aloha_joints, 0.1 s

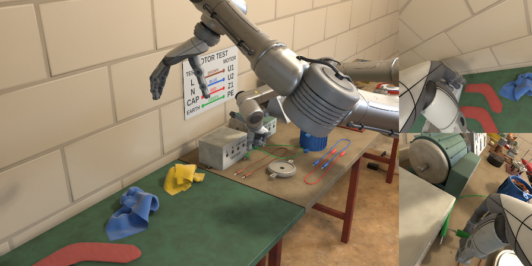R joints 75 31 -84 62 -116 96 -30, 693 -178 56, 16 6 -98, -15 -99 -9, 0, tips 18 40 121, 19 62 122, 7 49 67, -11 46 60. L joints 93 89 -60 87 -100 91 -135, 611 453 512, 0 0 -100, -89 -46 0, 104, tips 9 10 133, 25 -112 135, 6 -113 135, -11 -113 131. Torso joints 814. Camera 64 1250 833, 48 -77 -41, -85 -52 -2
[1.620, 1.562, -1.055, 1.525, -1.753, 1.586, -2.361, 1.00, 0.009, 0.010, 0.133, 0.025, -0.112, 0.135, 0.006, -0.113, 0.135, -0.011, -0.113, 0.131, 1.317, 0.547, -1.462, 1.084, -2.028, 1.667, -0.527, 0.00, 0.018, 0.040, 0.121, 0.019, 0.062, 0.122, 0.007, 0.049, 0.067, -0.011, 0.046, 0.060, 0.814]

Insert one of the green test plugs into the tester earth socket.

[1.620, 1.562, -1.055, 1.525, -1.753, 1.586, -2.361, 1.00, 0.009, 0.010, 0.133, 0.025, -0.112, 0.135, 0.006, -0.113, 0.135, -0.011, -0.113, 0.131, 1.317, 0.542, -1.460, 1.072, -2.031, 1.667, -0.513, 0.00, 0.019, 0.053, 0.116, 0.022, 0.049, 0.115, 0.007, 0.049, 0.068, -0.011, 0.046, 0.060, 0.814]
